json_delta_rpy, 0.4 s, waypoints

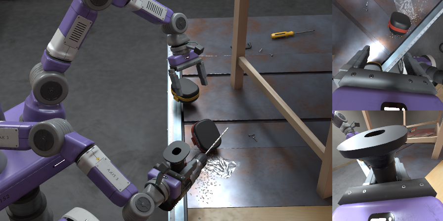R 530 274 1043, -17 98 -6, 98 17 -1, 39. L 280 565 1012, 44 -10 -89, -19 -98 1, 94. Camera 1287 -512 2155, -56 53 -64, 71 71 -3

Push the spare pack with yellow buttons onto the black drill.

{"right": {"position": {"x": -0.5, "y": -0.4, "z": 2.4}, "rotation": {"roll": 0.0, "pitch": -0.1, "yaw": 0.0}, "grip": 0.31}, "left": {"position": {"x": -90.5, "y": 60.0, "z": -17.4}, "rotation": {"roll": 6.6, "pitch": 26.3, "yaw": 5.8}}}
